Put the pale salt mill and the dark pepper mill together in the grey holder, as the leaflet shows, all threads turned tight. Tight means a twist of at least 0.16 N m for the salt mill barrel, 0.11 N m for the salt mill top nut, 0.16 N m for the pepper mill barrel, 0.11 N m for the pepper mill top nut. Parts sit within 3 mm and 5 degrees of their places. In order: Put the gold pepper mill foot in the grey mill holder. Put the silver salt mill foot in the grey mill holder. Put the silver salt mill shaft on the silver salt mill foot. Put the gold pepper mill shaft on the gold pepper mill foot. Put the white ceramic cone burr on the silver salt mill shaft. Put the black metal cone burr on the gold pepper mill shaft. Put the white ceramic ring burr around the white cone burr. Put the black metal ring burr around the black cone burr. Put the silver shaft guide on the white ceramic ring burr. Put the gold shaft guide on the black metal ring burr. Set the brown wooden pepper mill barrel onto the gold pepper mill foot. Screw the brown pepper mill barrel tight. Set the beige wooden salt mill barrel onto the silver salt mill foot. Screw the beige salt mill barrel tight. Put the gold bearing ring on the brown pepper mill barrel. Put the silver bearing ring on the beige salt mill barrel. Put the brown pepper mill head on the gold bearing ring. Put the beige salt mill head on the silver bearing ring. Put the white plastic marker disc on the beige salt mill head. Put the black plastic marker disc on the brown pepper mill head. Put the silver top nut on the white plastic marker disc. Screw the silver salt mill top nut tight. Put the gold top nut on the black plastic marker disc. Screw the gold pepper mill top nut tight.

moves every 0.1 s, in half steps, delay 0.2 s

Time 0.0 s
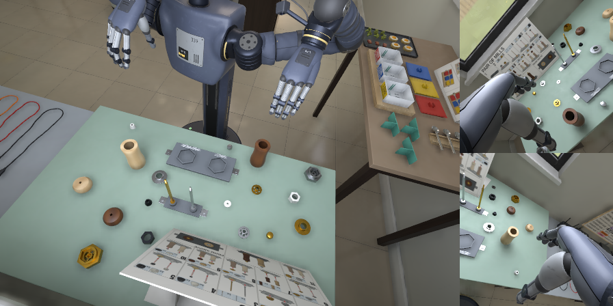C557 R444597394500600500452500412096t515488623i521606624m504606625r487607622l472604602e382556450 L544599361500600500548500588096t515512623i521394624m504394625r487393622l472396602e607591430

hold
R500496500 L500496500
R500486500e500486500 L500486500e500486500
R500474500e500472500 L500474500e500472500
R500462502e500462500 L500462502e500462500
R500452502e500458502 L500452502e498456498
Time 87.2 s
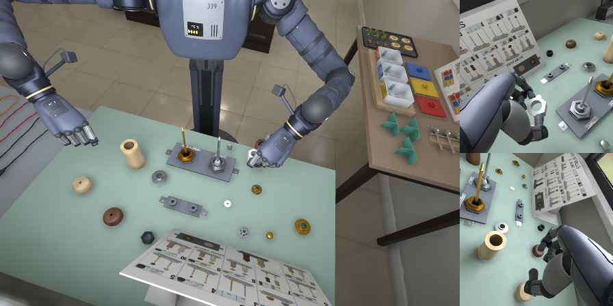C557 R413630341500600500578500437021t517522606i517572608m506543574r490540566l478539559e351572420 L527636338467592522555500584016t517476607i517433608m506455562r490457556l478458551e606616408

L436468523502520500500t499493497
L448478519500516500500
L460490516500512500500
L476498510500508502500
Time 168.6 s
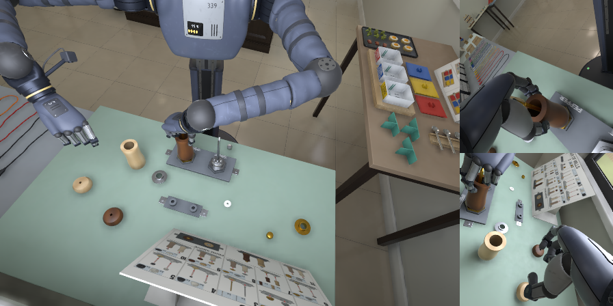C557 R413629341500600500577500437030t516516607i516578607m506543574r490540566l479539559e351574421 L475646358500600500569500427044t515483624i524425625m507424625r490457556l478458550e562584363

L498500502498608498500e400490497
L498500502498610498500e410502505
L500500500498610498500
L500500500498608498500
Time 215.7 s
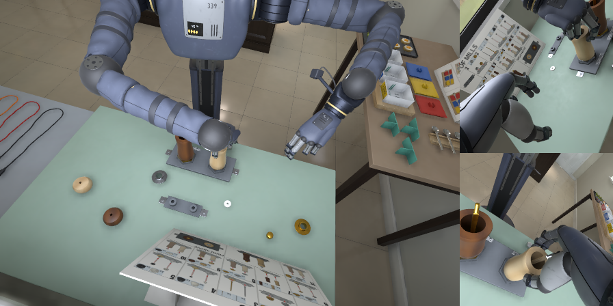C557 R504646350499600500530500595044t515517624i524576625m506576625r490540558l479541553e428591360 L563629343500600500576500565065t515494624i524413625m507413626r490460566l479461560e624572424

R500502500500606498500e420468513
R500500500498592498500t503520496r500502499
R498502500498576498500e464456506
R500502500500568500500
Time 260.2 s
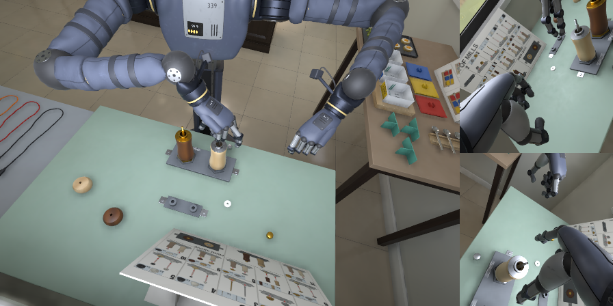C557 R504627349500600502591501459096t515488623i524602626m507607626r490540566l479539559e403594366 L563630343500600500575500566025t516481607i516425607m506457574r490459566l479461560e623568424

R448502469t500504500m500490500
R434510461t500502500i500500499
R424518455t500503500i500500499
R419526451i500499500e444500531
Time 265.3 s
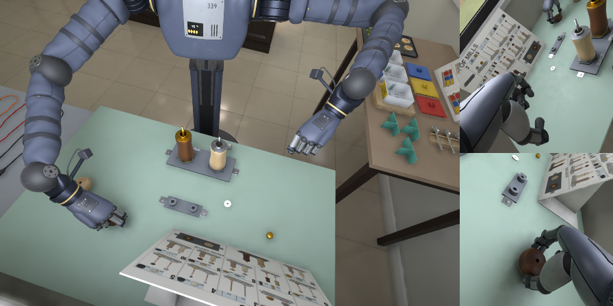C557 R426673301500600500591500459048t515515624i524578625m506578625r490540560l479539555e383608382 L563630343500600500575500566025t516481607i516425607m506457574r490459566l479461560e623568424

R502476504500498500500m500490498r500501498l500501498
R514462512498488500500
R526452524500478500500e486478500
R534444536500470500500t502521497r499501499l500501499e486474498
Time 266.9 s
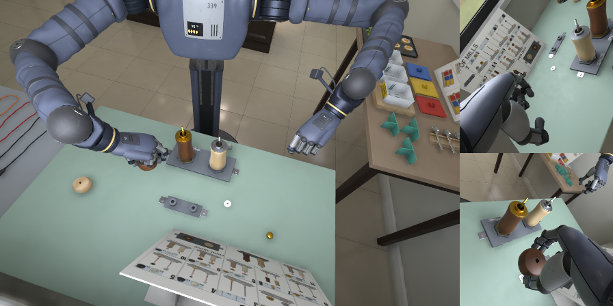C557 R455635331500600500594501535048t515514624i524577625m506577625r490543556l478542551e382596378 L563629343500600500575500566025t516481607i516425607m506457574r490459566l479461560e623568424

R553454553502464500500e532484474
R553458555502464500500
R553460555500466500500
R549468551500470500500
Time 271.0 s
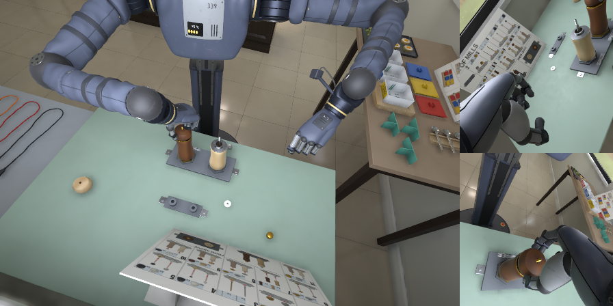C557 R475637358500600499563501578048t515514624i523577625m506577625r490543556l478542551e394600372 L563630343500600500575500566025t516481607i516425607m506457574r490459566l479461560e623568424

hold
hold
hold
Rt501511498i499494499m500495499
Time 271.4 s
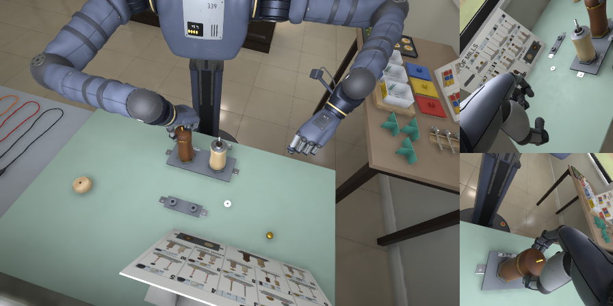C557 R475638358500600499563501578048t515514624i523577625m506577625r490543556l478542551e394601372 L563630343500600500575500566025t516481607i516425607m506457574r490459566l479461560e623568424

Rt501500500i500500501m500499500
Rt500499500i500502500m500502500
Rt500498500i500503500m500503500
Rt499497500i500504500m500504500
Rt500493500i500507500m500508500r500499502l500499501
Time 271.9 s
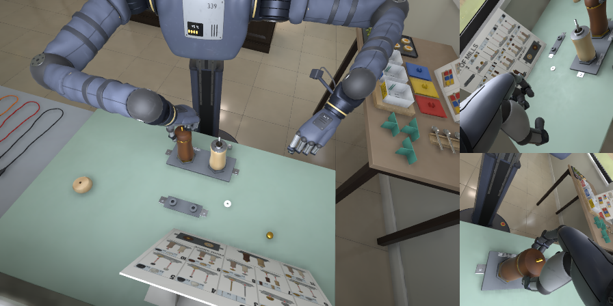C557 R475638358500600499563501578052t516512624i524579626m506579625r490543556l478542551e394601372 L563630343500600500575500566025t516481607i516425607m506457574r490459566l479461560e623568424

Ri500507500m500508500r500497503l500500503
Rt500495500r500498506l500499504
R500492502i500503500r500499504
R500480502r500500503l501498505
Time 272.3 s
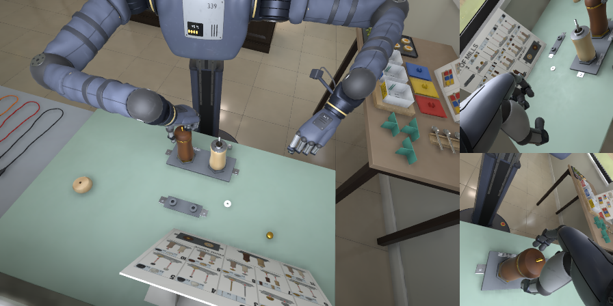C557 R475638358500600499563501578066t516506624i524586626m506587625r490541558l478541553e394601372 L563630343500600500575500566025t516481607i516425607m506457574r490459566l479461560e623568424

R500466500r500500502l501498503
R498458500r500500502l501499503
R500458500t500501500r500500502l500500502
R500464502r500500502e498478494
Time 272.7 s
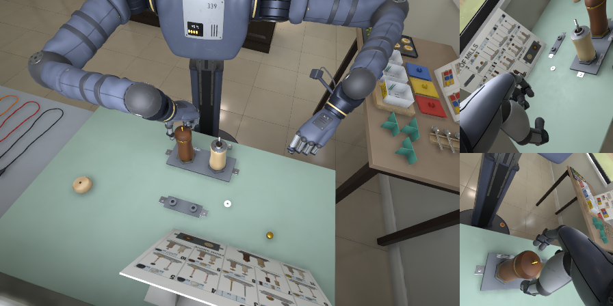C557 R475633358500600499563501578069t515505624i524588626m506588625r490540562l479539558e394599371 L563630343500600500575500566025t516481607i516425607m506457574r490459566l479461560e623568424

R500478500r500500502l500500501
Rr500500502
hold
hold
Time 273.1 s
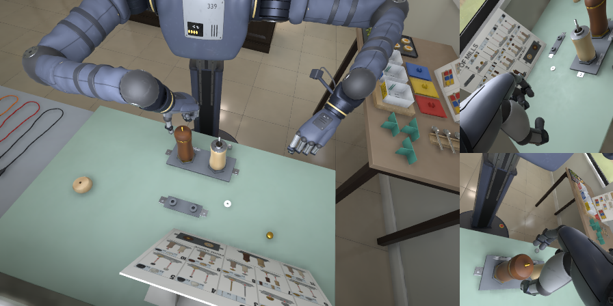C557 R475627358500600499563501578068t515505624i524588626m506588625r490540565l478539559e394595370 L563630343500600500575500566025t516481607i516425607m506457574r490459566l479461560e623568424

R482490494500510500500t500496500i500504500m500504500
R462482486500520500500
R440486477498530498500
R426496473500536498500
R420506471500538500500
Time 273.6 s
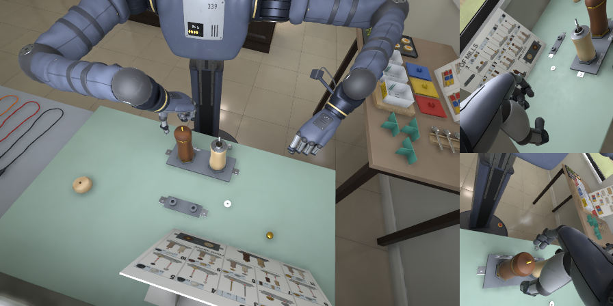C557 R472625357500600499568501573073t515503624i524591626m506591625r490540566l478539560e390594372 L563630343500600500575500566025t516481607i516425607m506457574r490459566l479461560e623568424

R420512469500538500500
R424518469500538500500e441492553
R424522469502540500500
R424526471500540500500
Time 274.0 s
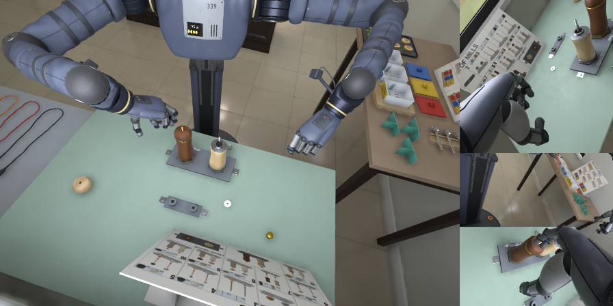C557 R455626351500600499585500552076t515502624i524592626m506592625r490540566l478539560e376594382 L563629343500600500575500566025t516481607i516425607m506457574r490459566l479461560e623568424

R424528471500538500500
R426532471500538502500
R426532471500540502500
R428534471500540500500
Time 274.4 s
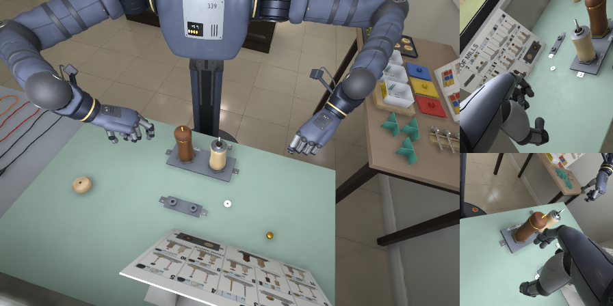C557 R439631344500600499597500525076t515502624i524592626m506592625r490540566l478539560e366593393 L563630343500600500575500566025t516481607i516425607m506457574r490459566l479461560e623568424

R430536473500538500500
R430540473500538500500
R430542473498538500500
R432544473498538500500e484492532
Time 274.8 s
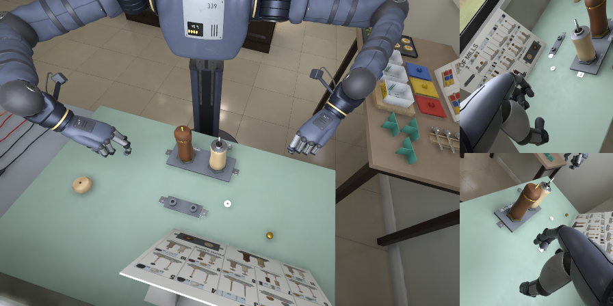C557 R424639338500600500600500496076t515502624i524592626m506592625r490540566l478539560e360593403 L563630343500600500575500566025t516481607i516425607m506457574r490459566l479461560e623568424

R434544473500538500500
R436548475500540500500
R438552477500540500500
R444552479500536500500
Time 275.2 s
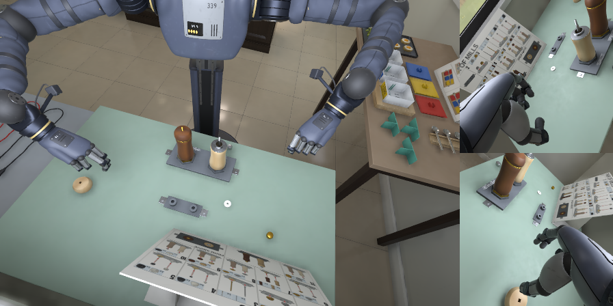C557 R409648332500600500595500468076t515502624i524592626m506592625r490540566l478539560e356592409 L563629343500600500575500566025t516481607i516425607m506457574r490459566l479461560e623568424

R452550481500532500500
R466544488498526502500
R478534492498518502500
R490518496500510500500
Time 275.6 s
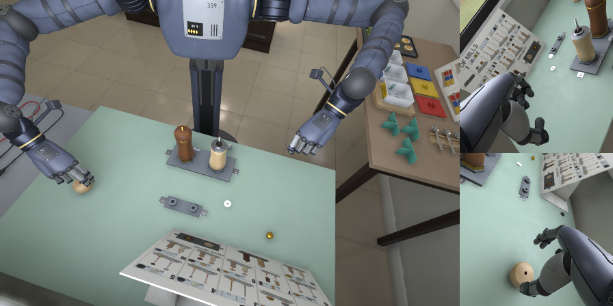C557 R397659327501600501583500444076t515502624i524592626m506592625r490540566l478539560e355594412 L563630343500600500575500566025t516481607i516425607m506457574r490459566l479461560e623568424

R498506498500504500500
hold
hold
R500512502t500504500i500497500m500496500
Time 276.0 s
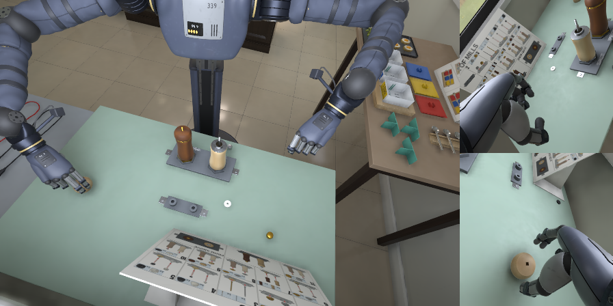C557 R394664326500600500577500437076t515502624i524592626m506592625r490540566l478539560e356595413 L563630343500600500575500566025t516481607i516425607m506457574r490459566l479461560e623568424

R500526502t500505500i500496500m500495500
R500536500t500505500m500495500
R500536500t500503500i500496500m500497500
R502530500t500505500i500498500m500498500
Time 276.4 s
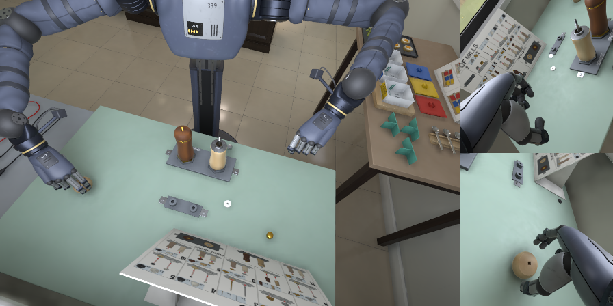C557 R394666326500600500577500437070t515504624i524590626m506589625r490540566l478539560e356596413 L563630343500600500575500566025t516481607i516425607m506457574r490459566l479461560e623568424

R500518500t500501500i500498500
R500510500t500506500i500498500m500496500r500500499
Rt500499500i500499500m500499500r500499500
Rm500501500r500500501
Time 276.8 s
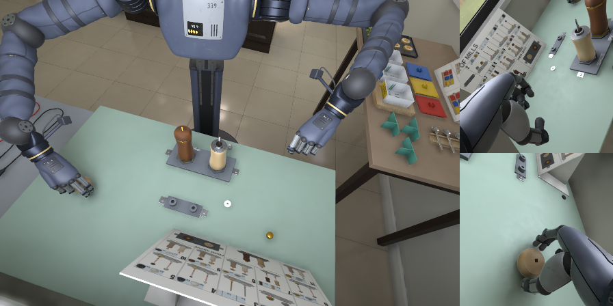C557 R394672326500600500577500437063t515509624i524587626m506586625r490540566l478539560e357599412 L563630343500600500575500566025t516481607i516425607m506457574r490459566l479461560e623568424

Rm500502500r500500501
Rt500504500i500496500m500495500
Rm500495500
Ri500496500m500495500
Rt500504500i500495500m500495500
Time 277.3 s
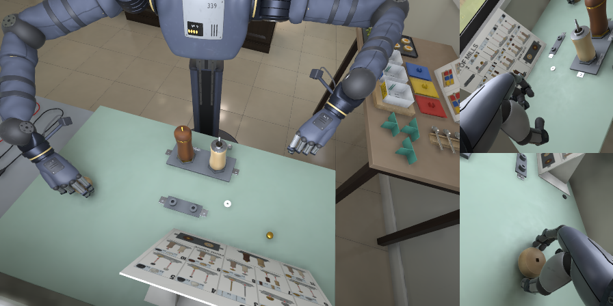C557 R394673326500600500577500437061t515509624i524585626m506585625r490540566l478539560e357599412 L563630343500600500575500566025t516481607i516425607m506457574r490459566l479461560e623568424

Rt500504500i500495500m500495500
Rt500499500i500495500m500498500
Rt500503500i500499500
Rt500512499i500496500m500496499r500500498l501500498
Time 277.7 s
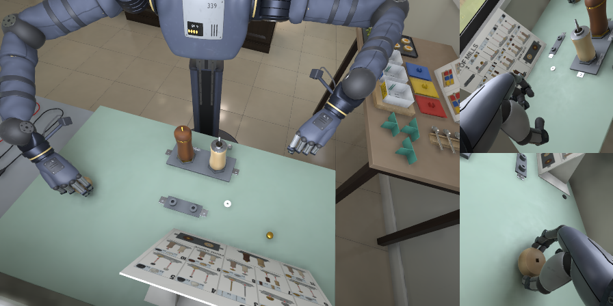C557 R394673326500600500577500437051t515513625i524579626m506579626r490540566l478539560e357599412 L563630343500600500575500566025t516481607i516425607m506457574r490459566l479461560e623568424

Rt501521497i499493499m500492498r500500497
Rt501521496i499491498m500490497l501500497
Rt501521496i499488498m500488497r500500497
Rr500500497l500500497
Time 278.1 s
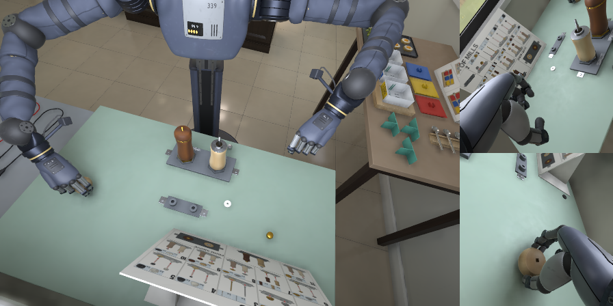C557 R394673326500600500577500437049t515515624i524579626m506578625r490540564l479539558e357599412 L563630343500600500575500566025t516481607i516425607m506457574r490459566l479461560e623568424

Rr500500497
Rr500500497l500500498
Rt502521496r500500497l500501498
R502496502
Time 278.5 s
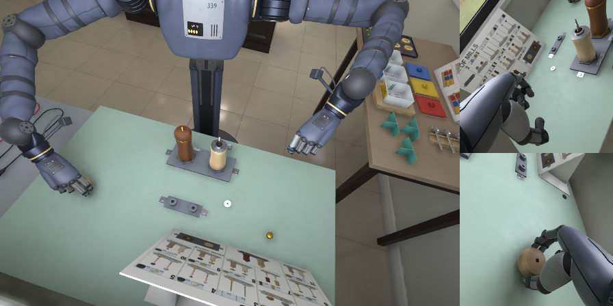C557 R394673326500600500577500437048t515515624i524578625m506578625r490540561l479539555e357599412 L563630343500600500575500566025t516481607i516425607m506457574r490459566l479461560e623568424

R504486502r500501497l500501498
R508474502500498500500
R526464504500492500500
R546456506500488500500r499501499l500501499
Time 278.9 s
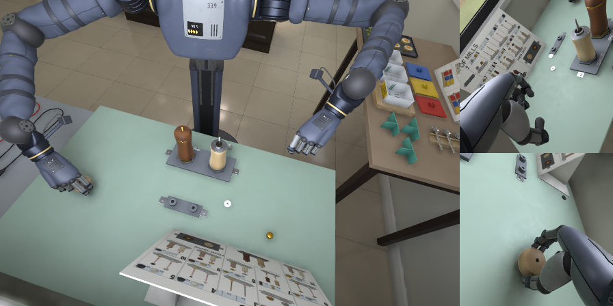C557 R395671326500600500578500437048t516515624i524578625m506578625r490540558l479540553e357598412 L563630343500600500575500566025t516481607i516425607m506457574r490459566l479461560e623568424

R568448511500484500500e500482486
R582444515500480500500
R590442515500478500500r500502499
R594444515500478500500
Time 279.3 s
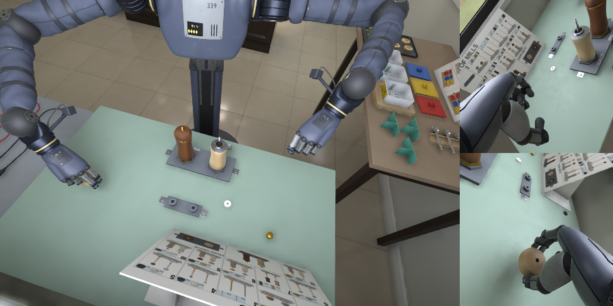C557 R406661328500600500583500445048t516515624i524578625m506578625r490541557l478541551e356595411 L563630343500600500575500566025t516481607i516425607m506457574r490459566l479461560e623568424

R594446515500478500500
R596448517502478500500
R596448517502480498500
R596450515500480498500
